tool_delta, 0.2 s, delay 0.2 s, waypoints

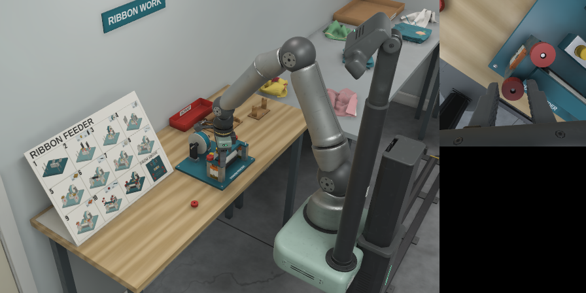R 20 1064 1407, -1 100 0, -14 -1 99, 32. Base. Camera 1174, 1 58 81, 100 -1 0

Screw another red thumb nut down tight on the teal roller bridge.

R500500501500500443500 B500500500
